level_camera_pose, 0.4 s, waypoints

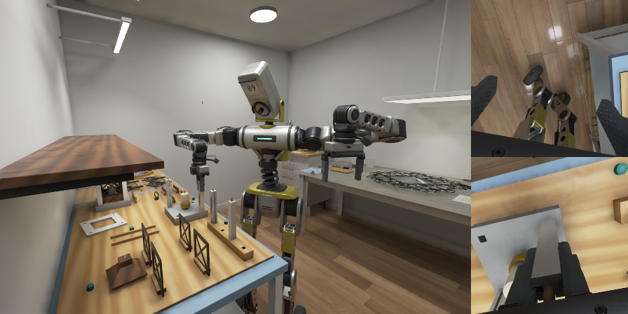R -175 329 1015, 1 100 0, 55 0 -83, 22. L 358 194 702, 0 100 0, -99 0 -13, 110. Base. Camera 486, 0 17 99, 100 1 0
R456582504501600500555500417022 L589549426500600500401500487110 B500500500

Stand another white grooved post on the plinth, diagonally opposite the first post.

R456583504501600500555500417000
